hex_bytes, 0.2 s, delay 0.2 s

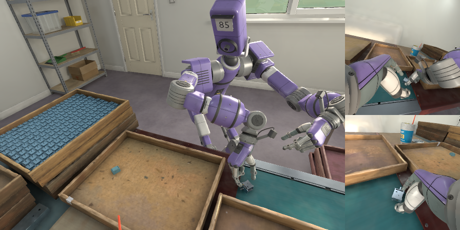R 222 620 457, 25 90 -36, -92 9 -39, 28, tips 15 17 124, 15 76 126, 6 44 74, -10 40 66. L 361 497 514, -75 62 21, 36 13 92, 29, tips 15 -16 124, 15 -77 126, 6 -44 74, -10 -40 66. Camera 1407, -4 56 83, 100 8 0

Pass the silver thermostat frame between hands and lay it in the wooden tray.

8057D2829800800800A51800800800800800800800800800800800800800800800800800800B20800800800800800800800800800800800800
